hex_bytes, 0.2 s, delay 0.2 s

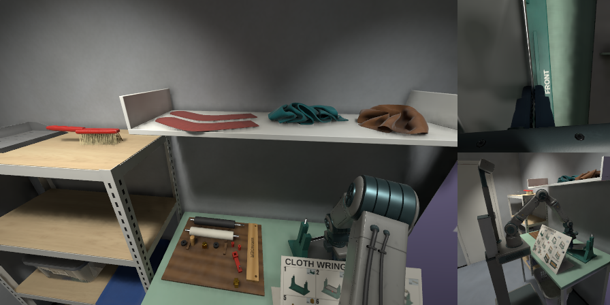R 468 731 467, 23 97 0, 0 0 -100, 3. Base. Camera 806, 0 42 91, 100 0 0

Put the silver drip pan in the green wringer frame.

7FD7FA80A800800800FFF800800800
